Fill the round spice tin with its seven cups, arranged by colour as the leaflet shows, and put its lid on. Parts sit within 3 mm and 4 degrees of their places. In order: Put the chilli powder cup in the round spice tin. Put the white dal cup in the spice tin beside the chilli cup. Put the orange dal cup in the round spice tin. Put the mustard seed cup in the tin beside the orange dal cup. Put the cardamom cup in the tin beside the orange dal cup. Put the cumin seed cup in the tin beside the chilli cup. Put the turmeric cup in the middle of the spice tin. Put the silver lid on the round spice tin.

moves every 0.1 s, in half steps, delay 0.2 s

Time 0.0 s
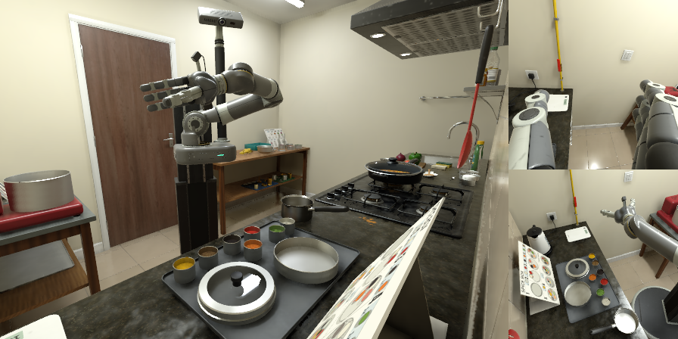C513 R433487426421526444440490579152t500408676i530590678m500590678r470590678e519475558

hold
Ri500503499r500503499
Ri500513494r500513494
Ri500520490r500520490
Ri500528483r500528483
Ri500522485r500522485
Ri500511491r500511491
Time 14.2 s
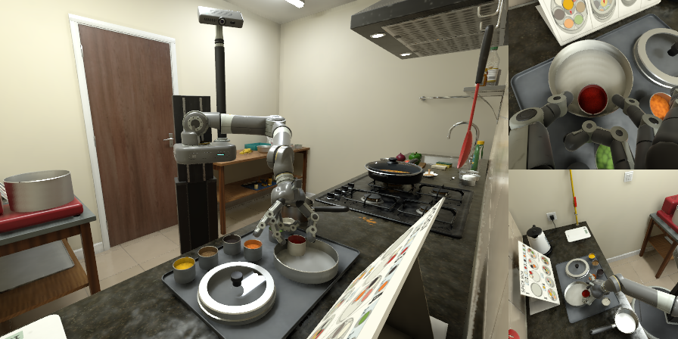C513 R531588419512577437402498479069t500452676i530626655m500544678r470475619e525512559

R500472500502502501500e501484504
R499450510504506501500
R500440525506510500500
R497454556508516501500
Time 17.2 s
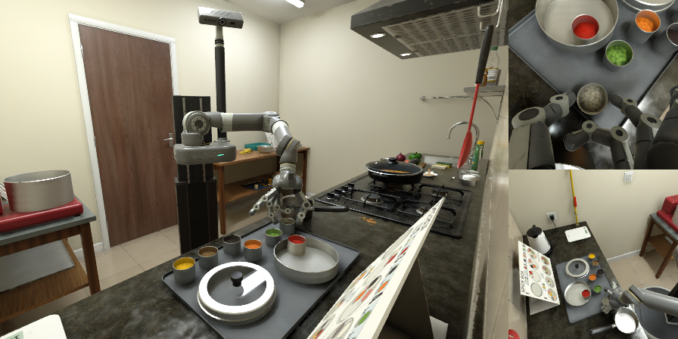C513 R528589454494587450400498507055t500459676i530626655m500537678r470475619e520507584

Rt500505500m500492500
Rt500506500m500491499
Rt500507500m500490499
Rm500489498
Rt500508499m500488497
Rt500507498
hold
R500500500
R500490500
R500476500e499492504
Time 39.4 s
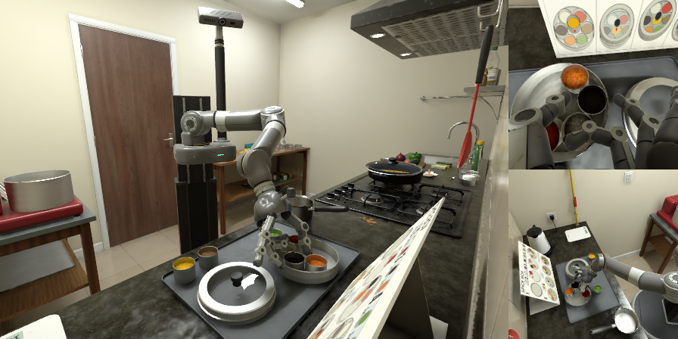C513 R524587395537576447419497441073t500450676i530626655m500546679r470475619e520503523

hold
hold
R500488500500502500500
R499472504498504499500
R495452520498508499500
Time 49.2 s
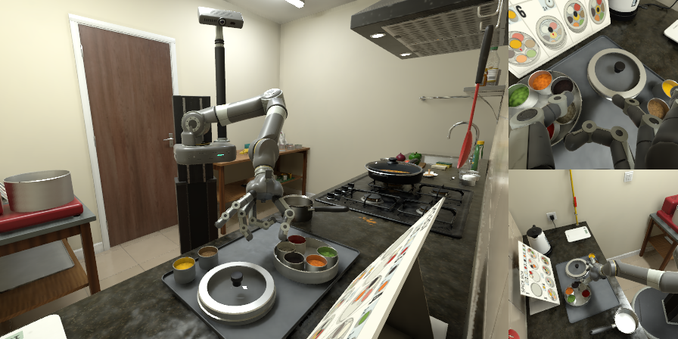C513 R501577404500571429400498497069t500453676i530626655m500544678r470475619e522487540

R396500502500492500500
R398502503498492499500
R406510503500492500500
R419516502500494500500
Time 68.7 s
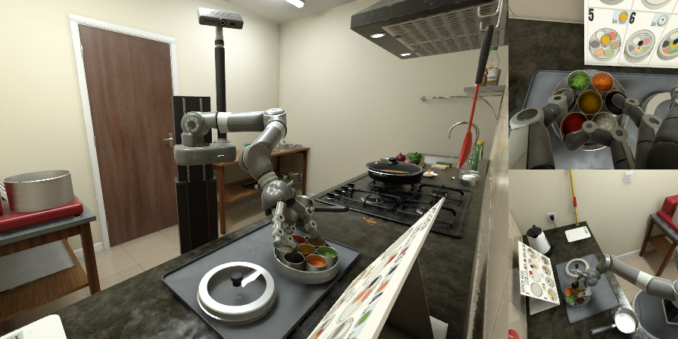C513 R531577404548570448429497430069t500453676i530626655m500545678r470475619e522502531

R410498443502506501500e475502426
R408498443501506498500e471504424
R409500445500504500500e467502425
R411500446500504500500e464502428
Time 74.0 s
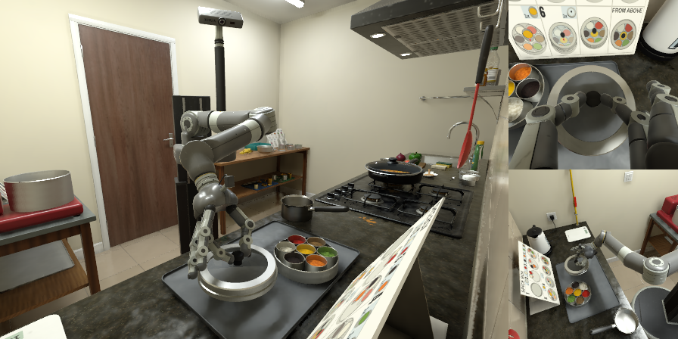C513 R491572379543570443421498438022t500476675i530600675m500522677r470600675e511501504

R591498555e540502586
R589500554500502500500e534502584
R591498555500502500500e530500584
R588500556500502500500e525502585
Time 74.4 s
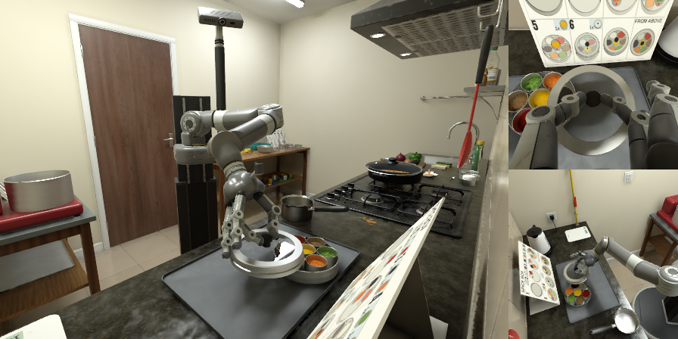C513 R511570391542571443420498440022t500476675i530599675m500522677r470599675e519500522

R583506552500502500500
R572512544500502500500
R547516529
R524518515
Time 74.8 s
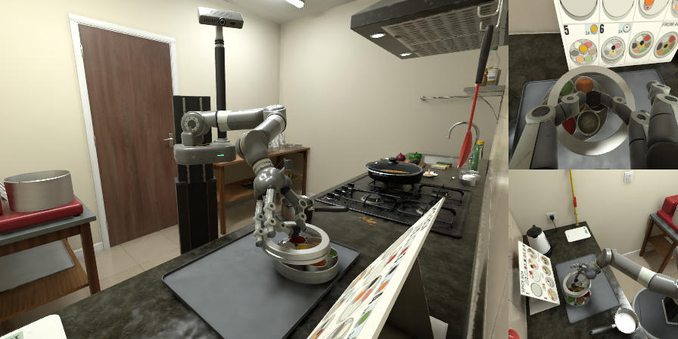C513 R529571403540571442419498441022t500476675i530599675m500522677r470599675e524501538

R507512505500500500500
hold
hold
hold
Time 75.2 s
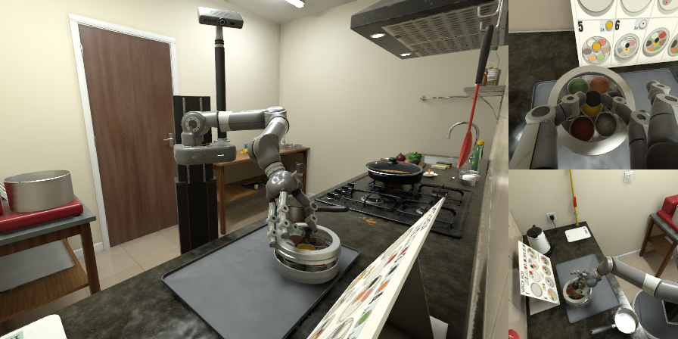C513 R534574406540571441419498442022t500476675i530599675m500522677r470599675e524502541

hold
R500506500
R500514500
R498520499
R498524499e501526498
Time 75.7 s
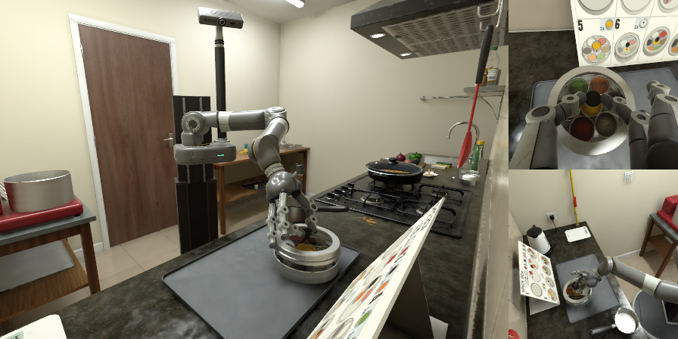C513 R534575405540571442419498442022t500476675i530599675m500522677r470599675e524503540

R499522502e501524503
R499516502
R499514502
R500512500
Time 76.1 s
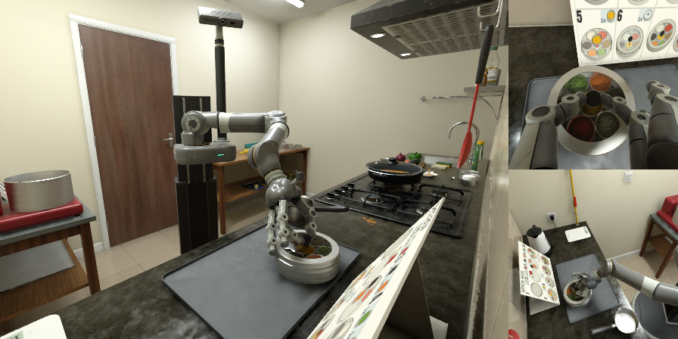C513 R534580406540571442419498442022t500476675i530599675m500522677r470599675e524508540

R500506500
R500506500
hold
hold
Rt500510497m500484495
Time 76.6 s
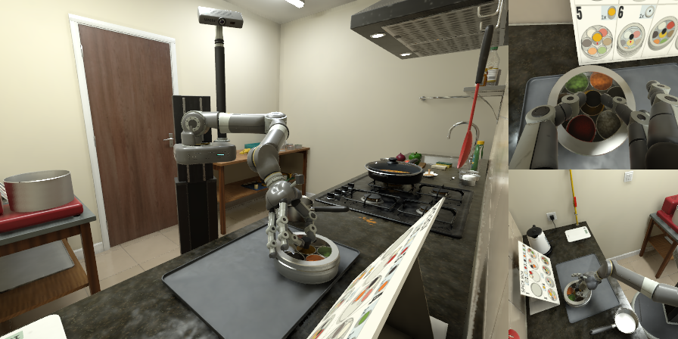C513 R534581406540570441419498442024t500475675i530599675m500522678r470599675e524509540

Rt500499500m500499500
Rt500498500m500501500
Rt500497500m500502500
Rt500497500m500503500
Rt500493500i500507496m500507500r500507496
Rt500492500i500514491m500508500r500514491
Ri500519487m500506500r500519487
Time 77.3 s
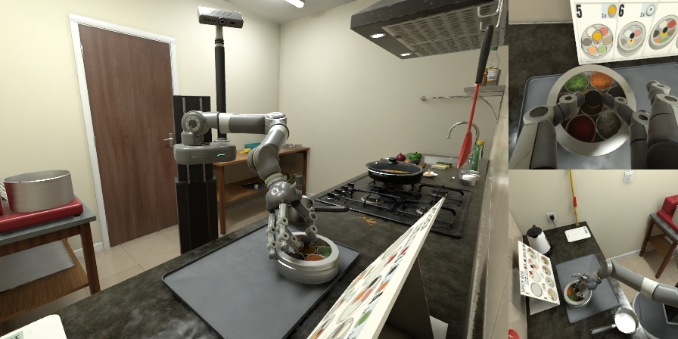C513 R534582405540571441419498442032t500471675i530601674m500527678r470601674e524509540

hold
Ri500512491r500512491
Rt500498501i500507494r500507494
Ri500505496r500505496
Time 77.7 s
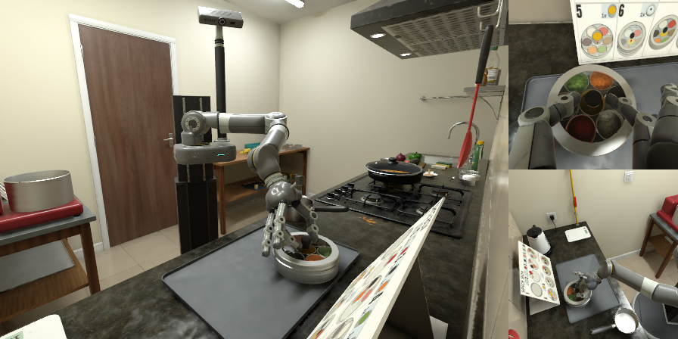C513 R534582405540571442419498442044t500465675i530620661m500532678r470620661e524509540

hold
Ri500504497r500504497
Ri500502498r500502498
R500496500t500490500m500509500
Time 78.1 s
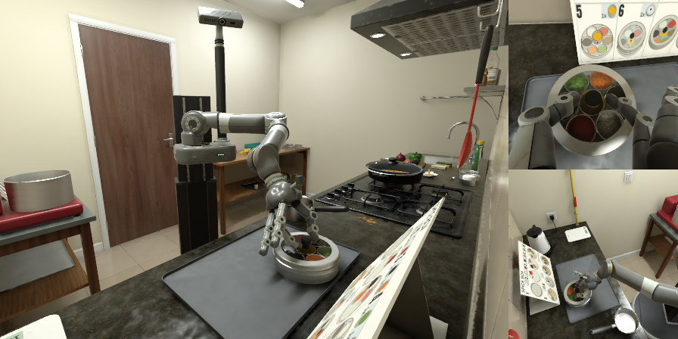C513 R534582405540571442419498442045t500464676i530624658m500532678r470624658e524509540

R500486500t500479499m500517500
R497466503t500482499m500517500
R493444508t500490500m500511500
R484432522
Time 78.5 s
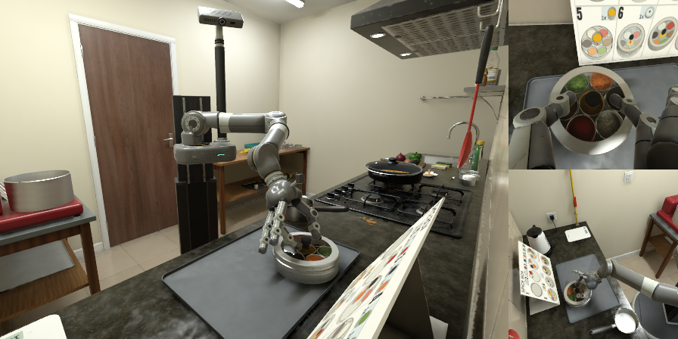C513 R534579406540570441419498442073t500450676i530625657m500546678r470625657e524506540

R472430539e500452536
R463430551
R461434556
R462440555
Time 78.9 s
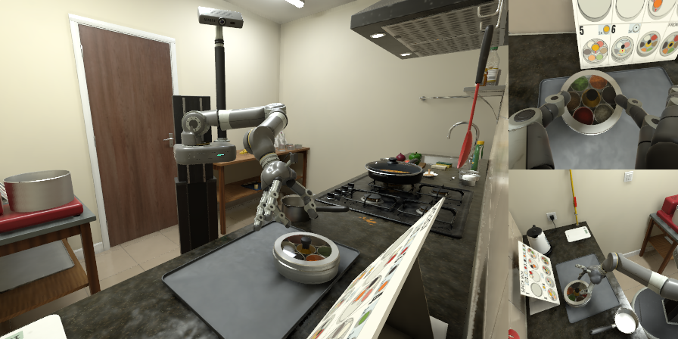C513 R528563413540570441419497442081t500447676i530625657m500550678r470625657e524495548

R464446549
R472458539
R481474525
R490486511
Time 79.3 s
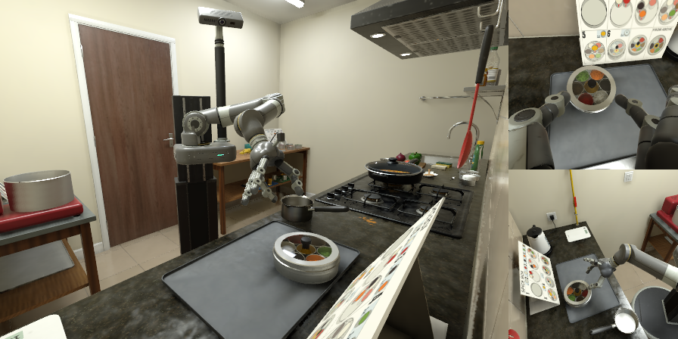C513 R521552424540570441419498442081t500447676i530625657m500550678r470625657e522484557

hold
R499498502
hold
hold
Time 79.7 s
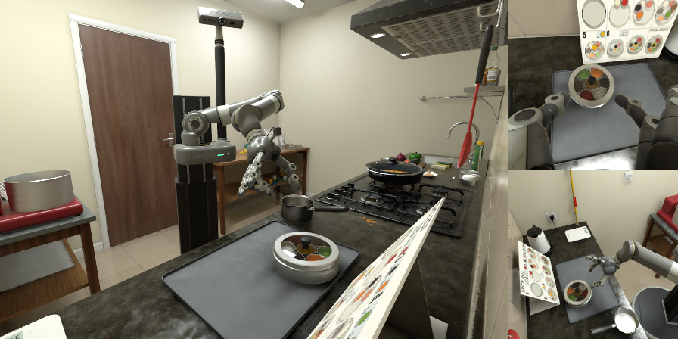C513 R519550426540571441419498442081t500447676i530625657m500550678r470625657e521482559

hold
hold
hold
hold
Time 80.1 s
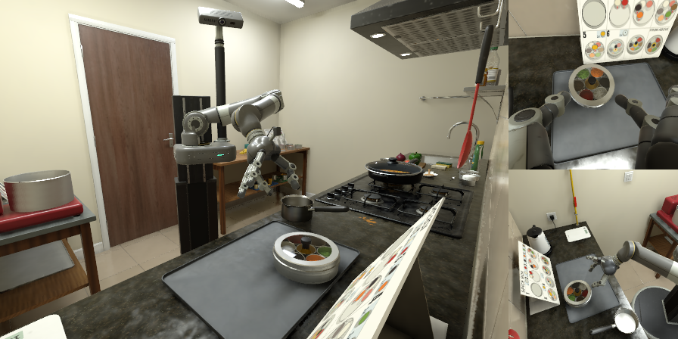C513 R519550426540571442419498442081t500447676i530625657m500550678r470625657e521482559

hold
hold
hold
hold
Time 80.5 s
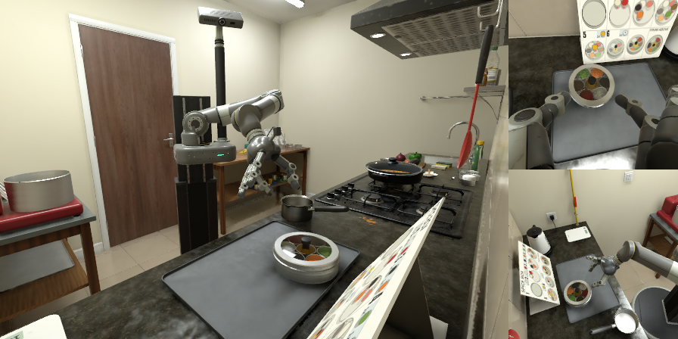C513 R519550426540571442419498442081t500447676i530625657m500550678r470625657e521482559

done
